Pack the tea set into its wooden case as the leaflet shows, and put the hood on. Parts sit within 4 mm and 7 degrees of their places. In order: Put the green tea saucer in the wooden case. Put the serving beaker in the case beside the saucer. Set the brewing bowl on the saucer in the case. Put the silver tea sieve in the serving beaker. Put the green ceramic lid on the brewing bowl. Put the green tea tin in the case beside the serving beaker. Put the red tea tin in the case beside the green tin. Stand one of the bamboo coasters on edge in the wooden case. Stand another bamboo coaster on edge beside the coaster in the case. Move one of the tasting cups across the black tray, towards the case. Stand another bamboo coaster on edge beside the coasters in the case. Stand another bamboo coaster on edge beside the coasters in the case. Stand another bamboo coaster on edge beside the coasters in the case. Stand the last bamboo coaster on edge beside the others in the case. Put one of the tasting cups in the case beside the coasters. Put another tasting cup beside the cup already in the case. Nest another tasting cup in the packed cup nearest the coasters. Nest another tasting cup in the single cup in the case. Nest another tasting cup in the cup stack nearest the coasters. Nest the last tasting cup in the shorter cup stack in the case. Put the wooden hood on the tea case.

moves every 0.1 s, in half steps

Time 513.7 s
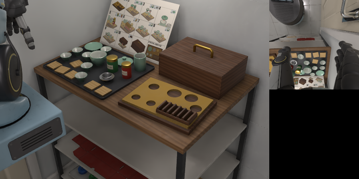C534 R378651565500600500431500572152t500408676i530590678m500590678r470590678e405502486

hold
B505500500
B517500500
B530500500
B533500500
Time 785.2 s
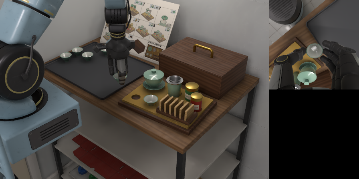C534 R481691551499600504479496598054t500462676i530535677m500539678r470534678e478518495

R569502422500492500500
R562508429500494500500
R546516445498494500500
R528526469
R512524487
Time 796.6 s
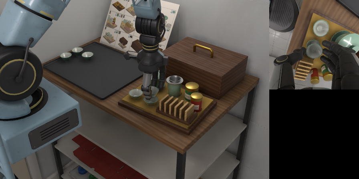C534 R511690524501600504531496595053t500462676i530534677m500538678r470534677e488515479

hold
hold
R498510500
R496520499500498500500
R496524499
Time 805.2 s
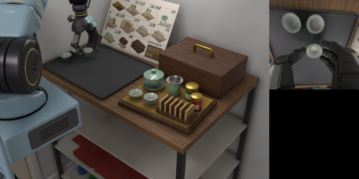C534 R435695625503600503566496575052t500462675i530533677m500537678r470533678e433548536

R546438429500476500500m500494499r500499500
R556460415500474502500
R558482409498474502500
R561492407498472500500
R561498405498470500500
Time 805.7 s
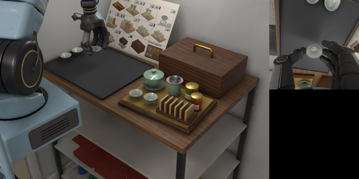C534 R449686604502600504547495588052t500462675i530533677m500537678r470532678e445531523

R561498405498470500500
R563498405498470500500
R559500407498470502500
R559500407498470502500e566474444
R561500407498470500500
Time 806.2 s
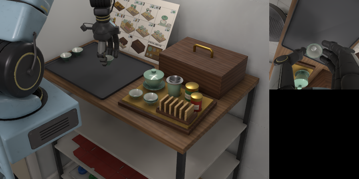C534 R465686580501600504521496598052t500462675i530533677m500537678r470532678e460522510

R563498407500470500500
R559498405498470500500
R561500405498470500500
R561500407498472502500
R561500407500474502500
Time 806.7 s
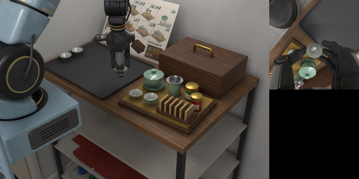C534 R481685556500600504493496600052t500462675i530533677m500537678r470532678e474516494

R561500407500474500500
R556504413498476500500
R548510426498482500500
R533522452498488500500
R518528474500494500500
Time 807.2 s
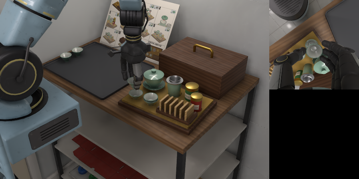C534 R495688536499600504475495597052t500462675i530533677m500537678r470532678e485515482

R505520491
hold
hold
hold
hold
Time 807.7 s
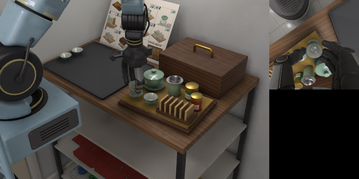C534 R496690535499600504474496596052t500462675i530533677m500537678r470532678e487516483

R500500500
R498504500500498500500
R498514500
R498522498
R500524498
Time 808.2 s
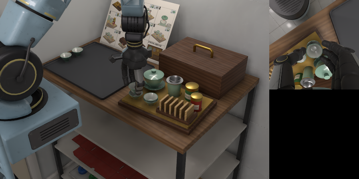C534 R495693535499600504473496596052t500462675i530533677m500537678r470532678e487518484

R498524500
R498522502
R500516500
R502508498
hold
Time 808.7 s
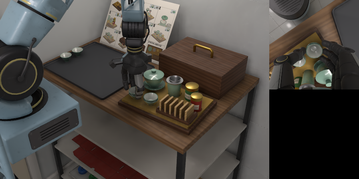C534 R495697535499600504473496596052t500462675i530533677m500537678r470532678e488521488

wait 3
Rt500503500m500495499
Rt500501500m500498500
Rt500499500m500501500
Ri500501500r500501500
Rt500499500i500502500m500501500r500502500
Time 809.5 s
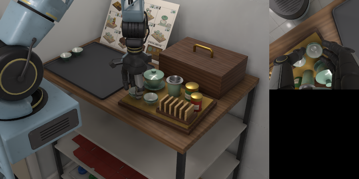C534 R495698535499600504473496596055t500461676i530533677m500539678r470532678e488521488

Rt500499500m500501500
Rt500497500i500504500m500503500r500504500
Rt500494500i500508500m500505500r500508500
Rr500508500
Rm500502499
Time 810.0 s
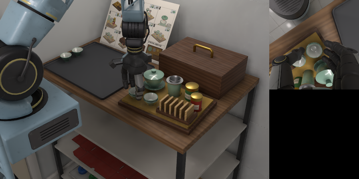C534 R495698535499600504473496596064t500456676i530541677m500543678r470541678e488521488

Rt500499500m500500499
Ri500501501m500499500
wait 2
R498496502
R498486502
R500476500
R500476498
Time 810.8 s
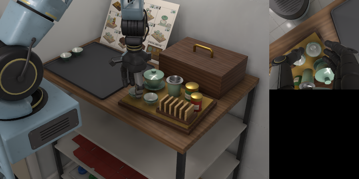C534 R495695535499600504473496596064t500456676i530542678m500543678r470542678e487519487

R502480498
R500490500
hold
hold
hold
R487488519500502500500t500498501i500502500m500502500r500503501
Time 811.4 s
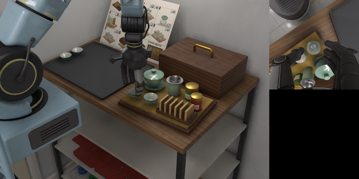C534 R495692535499600504473496596064t500456676i530542678m500543678r470542678e487518485

R473480539
R455482565500504500500t500498500r500502500
R445492579500506500500
R440496589500506500500
R438498591500506500500e465516554
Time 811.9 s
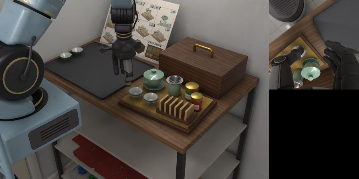C534 R485689549499600504477496597067t500454676i530544678m500544678r470544678e478518493

R438500589500506500500e465518552
R438500589500506500500e463520552
R436498588500506500500
R436498588502506500500
R438500589502506500500
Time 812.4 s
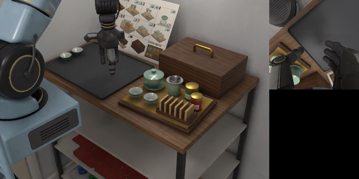C534 R467689574499600504483496598068t500453676i530544678m500544678r470544678e468523507

R440500589500506500500
R438500591500508500500
R438498591502508500500
R438498589502506500500
R440498587502506500500
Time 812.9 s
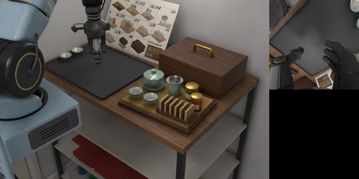C534 R450689597499600503489497599068t500453676i530544678m500544678r470544678e458532520

R440500589502506498500
R438500589502506498500
R436498588502506500500
R438498589502506500500
R438500589502506500500
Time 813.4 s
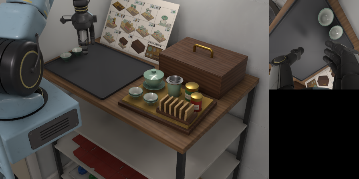C534 R433689620499600503495497600068t500453676i530544678m500544678r470544678e446543531

R438502589502506500500
R443512581502506500500
R453520568
R470530544502502500500
R487532521
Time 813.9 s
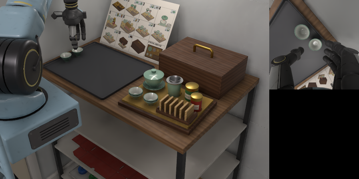C534 R420693639499600503499497600068t500453676i530544678m500544678r470544678e436559541

R497522506
R500508500
hold
hold
R504516501500502498500
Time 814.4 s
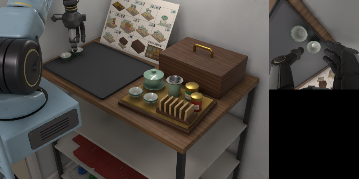C534 R419696640499600504499496600068t500453676i530544678m500544678r470544678e435561542

R504534501
R502542500
R502532500
R500518500
hold
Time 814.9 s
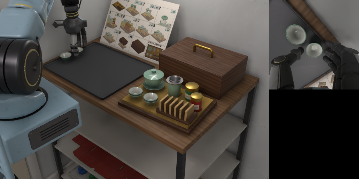C534 R420704640500600504500496600068t500453676i530544678m500544678r470544678e434567544

R500500500
hold
Rt500502500i500498500m500498500r500498500
Rt500505500i500495500m500495500r500495500
Rt500509500i500491500m500491500r500492500
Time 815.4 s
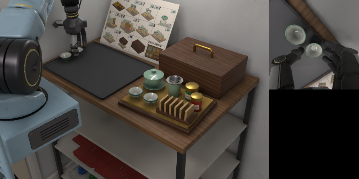C534 R420704640500600504500496600065t500455676i530542678m500543678r470543678e434567544

Rt500505500i500495500m500495500r500495500
Rt500505500i500494500m500495500r500495500
Rt500501500i500499500m500499500r500499500
Rt500503500i500498500m500498500r500499500
Rt500505499i500498499m500497499r500499500
R500496500
R500476498t500505499i500498499m500495499r500498500e509486495
R503452496500502500500
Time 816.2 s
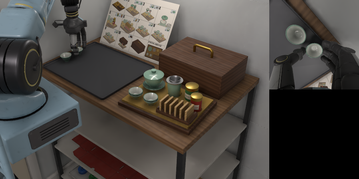C534 R420702640500600504500496600053t500462676i530534678m500538678r470536678e435566544

R512424483i500499500
R523414467500504500500i500499500
R539418451500506502500m500494499
R551434434498506502500
R561454421498506500500
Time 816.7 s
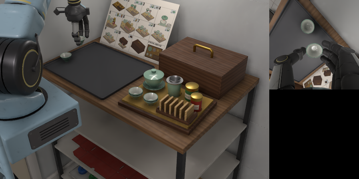C534 R427683631500600505504495600053t500462676i530533677m500538678r470535678e440546534

R562470415498506500500
R564484412498506500500
R568492412498506502500
R568496412498506502500
R566498412498506500500
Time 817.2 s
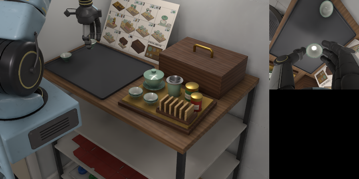C534 R444679609500600505509495599053t500462676i530533677m500538678r470535678e450530521

R566500412498506500500
R566500412498506500500
R566498412498508500500
R564498412500508500500
R564498414500506500500
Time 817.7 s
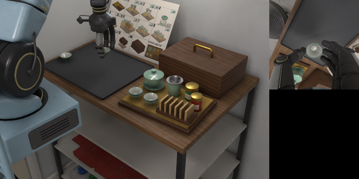C534 R462678586501600505516495599053t500462676i530533677m500538678r470535678e458520509

R566500412498506502500
R568500412498506502500e541478451
R566500412498506500500e539480451
R566498412498506500500
R564498414498506500500
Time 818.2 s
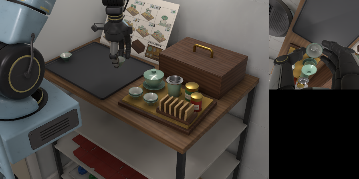C534 R479678564501600504521496598053t500462676i530533677m500538678r470535678e468513496

R566500414498508500500
R566500414
R566500412500506500500
R566500412500506500500
R564502412498506500500
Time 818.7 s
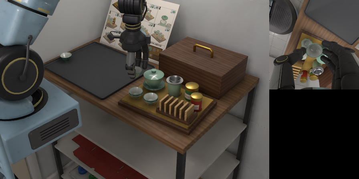C534 R497678541501600504526496596053t500462676i530533677m500538678r470535678e476509482

R564506416498506500500
R556520425
R546534440500504500500
R527542463
R512538485
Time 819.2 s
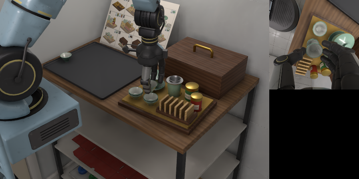C534 R510683525501600504530496595053t500462676i530533677m500538678r470535678e486511475

R502522498
R500508500
hold
R498500500
hold
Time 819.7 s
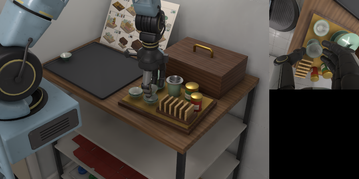C534 R511688524501600504530496595053t500462676i530533677m500538678r470535678e487513477

hold
hold
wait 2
R500508500
R500518500
R500524500
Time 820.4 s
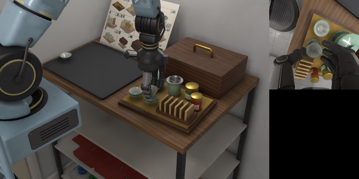C534 R511690524501600504530496595053t500462676i530533677m500538678r470535678e488515479

R500524500
R500522500
R500520500
R500512500
hold
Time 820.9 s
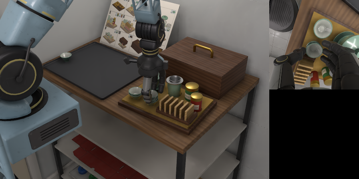C534 R511695524501600504530496595053t500462676i530533677m500538678r470535678e490518482

hold
Rm500495499
Rt500501500m500498500
Rt500499500m500501500
Ri500501500r500501500
Rt500499500i500502500m500501500r500502500
Rt500498500m500501500
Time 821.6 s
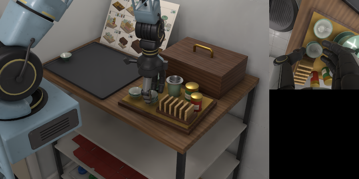C534 R511695524501600504530496595056t500461676i530533677m500540678r470536678e490518482

Rt500496500i500504500m500503500r500504500
Rt500495500i500507500m500505500r500506500
Ri500507500m500503500
Rm500501500
Ri500503501
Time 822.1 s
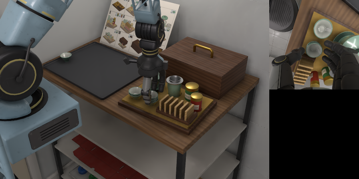C534 R511695524501600504530496595064t500456676i530541677m500543678r470542678e490518482

hold
R500496502
R500486502
R500478500
R500476500
